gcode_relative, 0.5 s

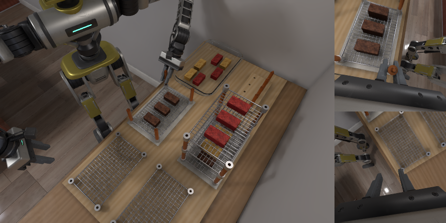R 428 -301 205, 1 34 -94, 100 -4 0, 42. L 299 235 91, 18 -55 -82, -95 -32 1, 15. Base. Camera 840 -101 828, -44 28 -85, 56 83 -1

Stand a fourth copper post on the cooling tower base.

T2 G91 G1 X-0.5 Y-0.6 Z-11.7 A-0.3 B-0.4 C0.0 S0.0
